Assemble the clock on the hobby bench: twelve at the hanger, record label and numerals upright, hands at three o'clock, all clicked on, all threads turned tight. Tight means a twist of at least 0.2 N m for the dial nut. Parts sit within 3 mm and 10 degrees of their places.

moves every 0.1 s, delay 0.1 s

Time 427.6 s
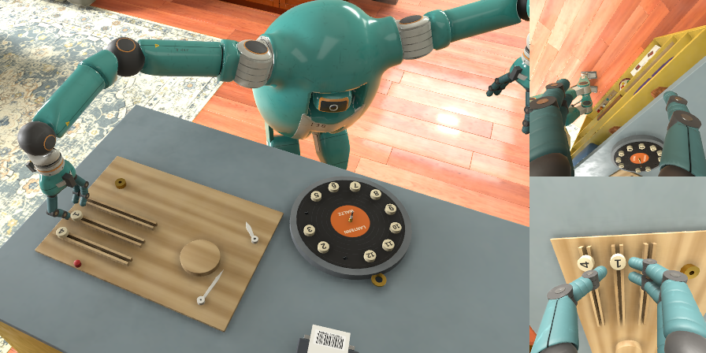C549 R384733422501600500539500592029t500476645i512523647m488523646e417671489 L660703479500600500524500403126t500575645i512426647m488426646e683666547

hold
hold
R499504499
R499509499
R500512499
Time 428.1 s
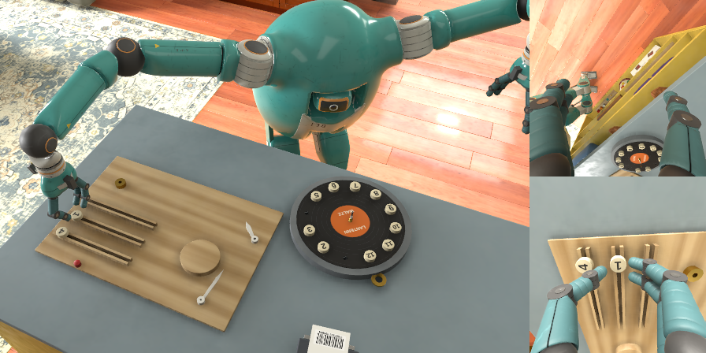C549 R384735422501600500539500592029t500476645i512523647m488523646e417671489 L660703480500600500524500403126t500575645i512426647m488426646e683666547

R500512500
R500509500
R500505500
R500502500
hold
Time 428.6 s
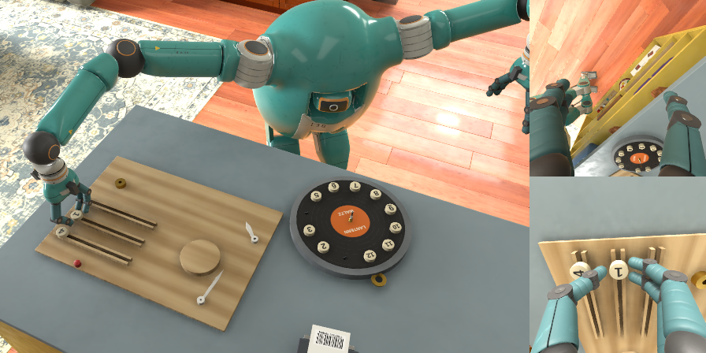C549 R384740422501600500539500592029t500476645i512523647m488523646e417671488 L660703479500600500524500403126t500575645i512426647m488426646e683666547

hold
R500501500t500504500i500495500m500495500
hold
R500501500t500504500i500495500m500495500
Rt500504500i500495500m500495500
Rt500499500i500498500m500498500
R500499500t500504499i500497499m500498499
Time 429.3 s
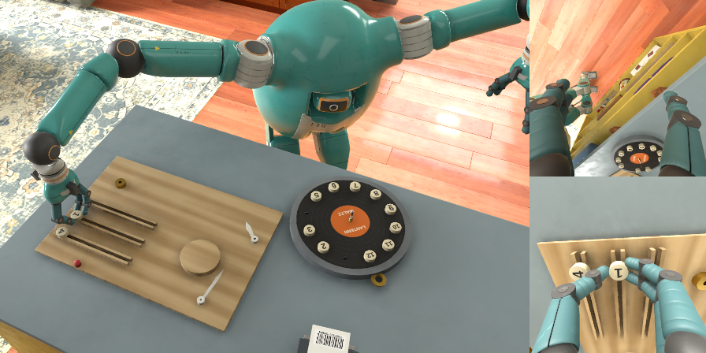C549 R384740422501600499539500592020t500480646i512517647m488518647e417671488 L660703479500600500524500403126t500575645i512426647m488426646e683666547

R500495500t500508497i500495498m500495498
R500487500t500511496i500493497m500493497
R501475500
R504467499500501500500t500510496i500492497m500492497
R513474497500504500500t500510497
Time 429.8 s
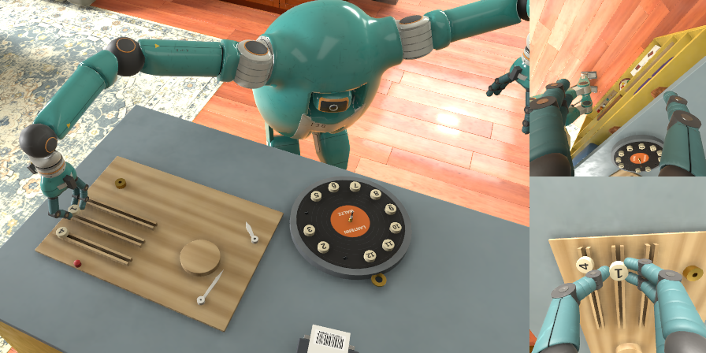C549 R385733422501600499539500592018t500482645i512516646m488517646e417671489 L660703479500600500524500403126t500575645i512426647m488426646e683666547

R526486495501506500500e499501506
R542494493501508500500e498502507
R554498490500509500500e498502506
R560500489500509500500
R562500489500508499500
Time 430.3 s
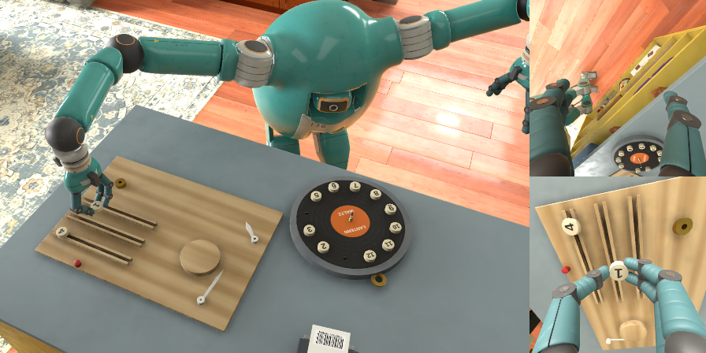C549 R405727418500600500551500586018t500482645i512516646m488517646e416671492 L660703479500600500524500403126t500575645i512426647m488426646e683667546

R562500489500508499500
R562500489500509499500
R563500488500509499500
R563500488500509499500
R562500489500509500500
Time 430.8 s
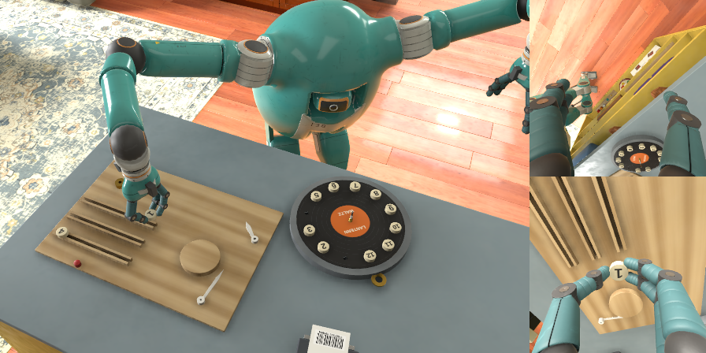C549 R438726412500600500563500577018t500482645i512516646m488517646e418669486 L660703480500600500524500403126t500575645i512426647m488426646e683667546

R562500489500509500500
R562500489500509499500
R562500489500509499500
R562500489500509499500e525495463
R562500488500509500500
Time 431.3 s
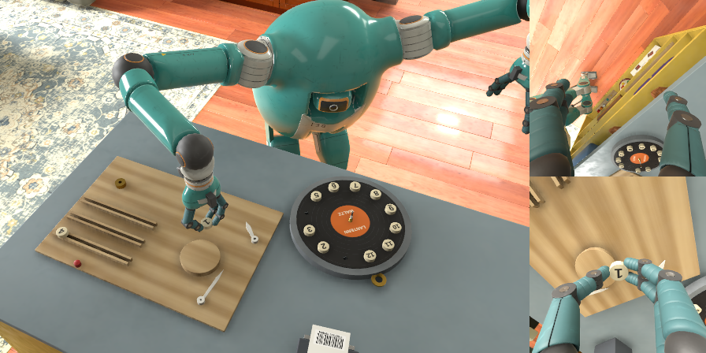C549 R472726406500600500575500566018t500482645i512516646m488517646e426669469 L660703479500600500524500403126t500575645i512426647m488426646e683667546

R562499488500509500500
R561500489500509499500
R561500489500509499500
R562500489500509500500e544496467
R563500489500508500500e547496470
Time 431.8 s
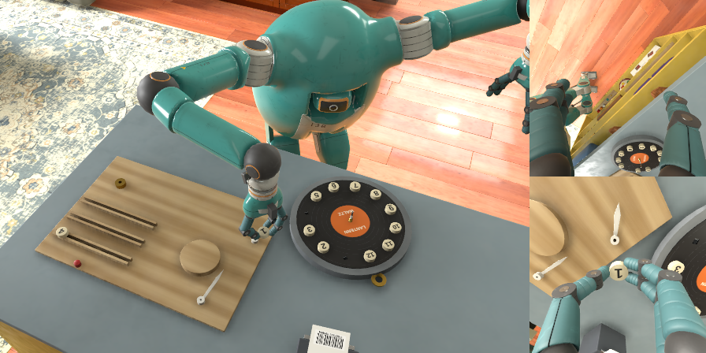C549 R505726400500600500585500552018t500482645i512516646m488517646e444667449 L660703479500600500524500403126t500575645i512426647m488426646e683667546

R562499488499508499500e549496474
R562500489499509499500e552501476
R560500489500509500500e554502480
R554502490500508500500e551502485
R546503492499508500500
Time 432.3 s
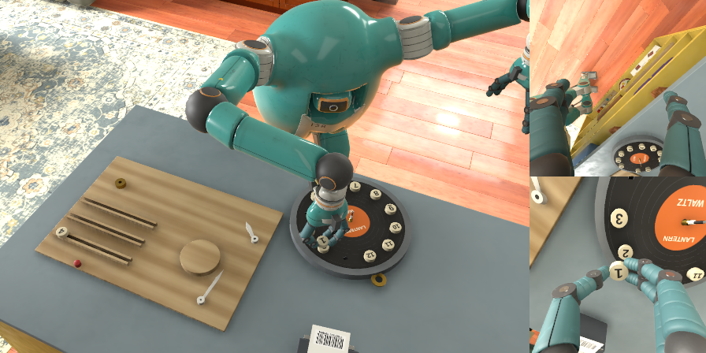C549 R538726394500600501592500538018t500482645i512516646m488517646e472666435 L660703479500600500524500403126t500575645i512426647m488426646e683667546

R530507495499506500500
R515509497500504499500
R505510499500502499500
R501510500
R500510500
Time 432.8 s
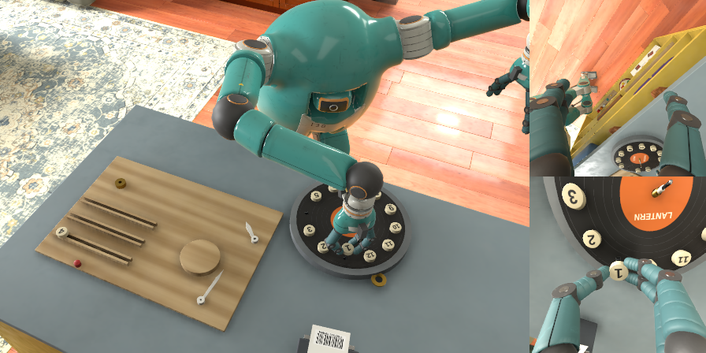C549 R550730392500600500595500530018t500482645i512516646m488517646e486668431 L660703479500600500524500403126t500575645i512426647m488426646e683667546

R500509500
R500506500
hold
hold
hold
R499502501500500499500
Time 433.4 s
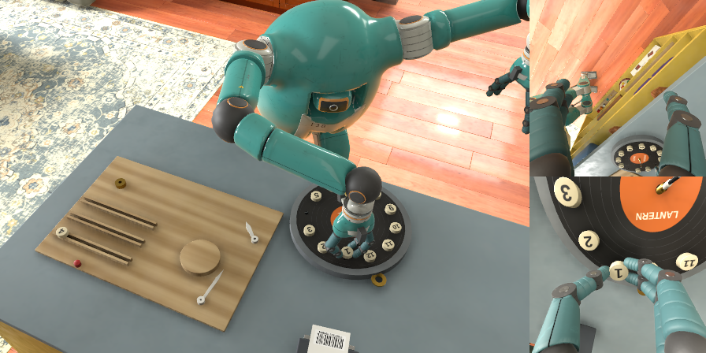C549 R550733392500600500595500531018t500482645i512516646m488517646e486670431 L660703479500600500524500403126t500575645i512426647m488426646e683667547

R499504501501499498500
R499505501
R499506500
R500506500
R500506500
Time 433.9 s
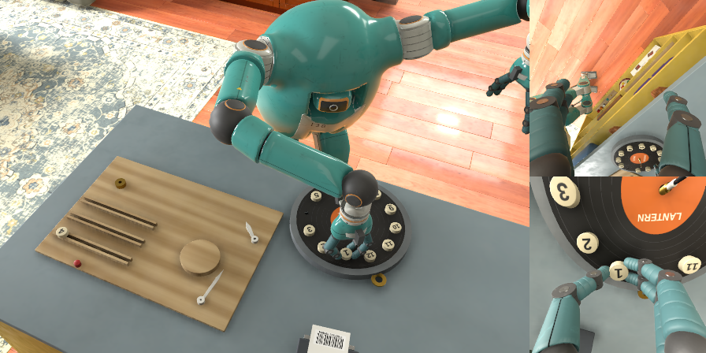C549 R549736392502600501595498531018t500482645i512516646m488517646e485671431 L660703479500600500524500403126t500575645i512426647m488426646e683667547

R500505500
R500504500
hold
hold
R500501501t500508497i500495498m500494498
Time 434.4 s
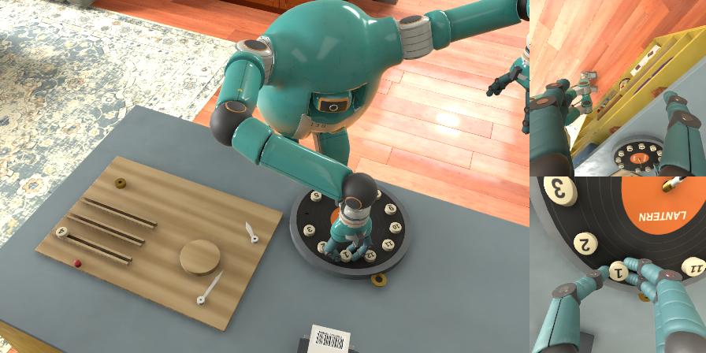C549 R549737392502600501595498531018t500482645i512516646m488517646e485672431 L660703479500600500524500403126t500575645i512426647m488426646e683667547

Rt500503499i500498499m500498499
Rt500499500i500501500m500501500
Rt500498500i500502500m500502500
Rt500496500i500503500m500503500
Rm500503500
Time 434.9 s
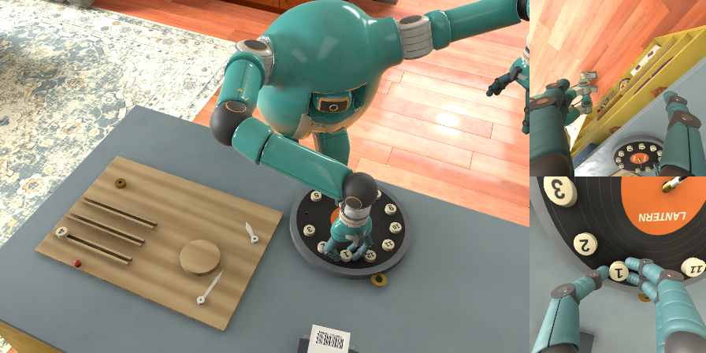C549 R549737393502600501595498531021t500480645i512519646m488519646e485672431 L660703480500600500524500403126t500575645i512426647m488426646e683667547

Rt500497500i500502500
Rt500497501m500501500
R500500499
R500494499499500502500t500497501
R499489498498500504500
R495488497498500505500t500499500i500501500
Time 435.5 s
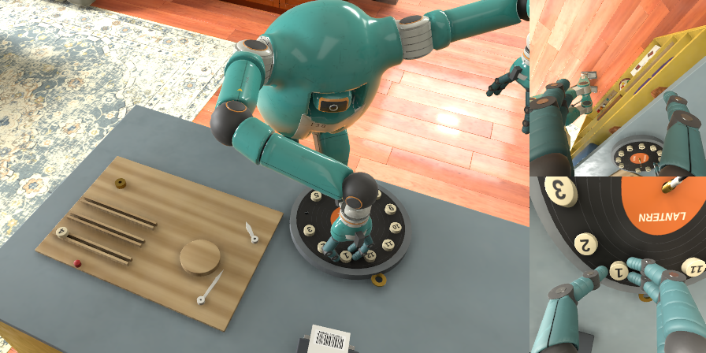C549 R549737392501600501595499531027t500477645i512521646m488521646e485672431 L660703479500600500524500403126t500575645i512426647m488426646e683667547

R490492496498500505500m500501500
R489498496499500504500i500502500
R492503497499500503500
R495509499499500502500
R497513501
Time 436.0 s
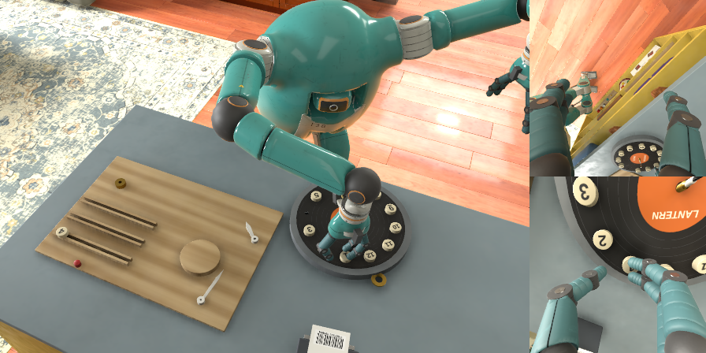C549 R545734391493600498595507531029t500476645i512522646m488522646e486669431 L660703479500600500524500403126t500575645i512426647m488426646e683667547

R497517501m500501501
R496521501i500502502
Rm500504503
R494519500i500505504m500506504
Ri500506504m500507504
